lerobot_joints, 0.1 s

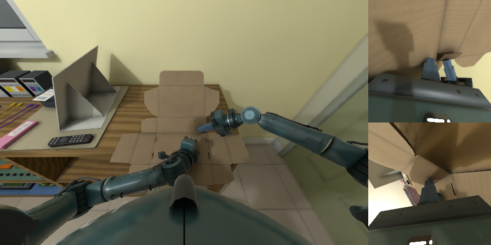R joints 55 49 -69 101 102 -41 45, 486 -77 845, 20 79 -57, -14 -56 -82, 0. L joints 30 19 -73 119 -16 -74 150, 425 -40 816, 81 -32 -50, 46 -18 87, 0. Torso joints 332. Base. Head 0 45. Camera 110 0 1262, 71 0 -71, 0 -100 0
{"right_j1.pos": 54.5, "right_j2.pos": 49.4, "right_j3.pos": -69.3, "right_j4.pos": 100.9, "right_j5.pos": 102.2, "right_j6.pos": -41.2, "right_j7.pos": 45.1, "right_grip.pos": 0, "left_j1.pos": 30.2, "left_j2.pos": 19.3, "left_j3.pos": -73.1, "left_j4.pos": 118.7, "left_j5.pos": -15.6, "left_j6.pos": -74.5, "left_j7.pos": 150.3, "left_grip.pos": 0, "t1.pos": 331.6, "forward.pos": 0.0, "left.pos": 0.0, "turn_left.pos": 0.0, "pan.pos": 0.0, "tilt.pos": 45.1}

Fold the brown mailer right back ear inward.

{"right_j1.pos": 54.0, "right_j2.pos": 53.1, "right_j3.pos": -66.3, "right_j4.pos": 101.6, "right_j5.pos": 107.7, "right_j6.pos": -45.4, "right_j7.pos": 39.6, "right_grip.pos": 0, "left_j1.pos": 30.1, "left_j2.pos": 19.4, "left_j3.pos": -73.2, "left_j4.pos": 118.4, "left_j5.pos": -14.7, "left_j6.pos": -74.5, "left_j7.pos": 150.1, "left_grip.pos": 0, "t1.pos": 331.2, "forward.pos": 0.1, "left.pos": 0.0, "turn_left.pos": 0.0, "pan.pos": 0.0, "tilt.pos": 45.0}
